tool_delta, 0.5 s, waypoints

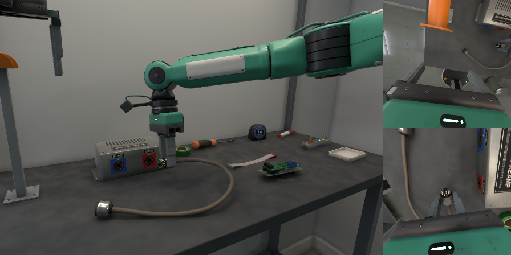R -55 228 574, 8 99 -15, -47 17 86, 30. L -265 4 365, 0 100 0, 87 0 49, 110. Camera 290, 1 24 97, 100 -2 0

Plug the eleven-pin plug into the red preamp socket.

R504501493525510535470 L500500500500500500500
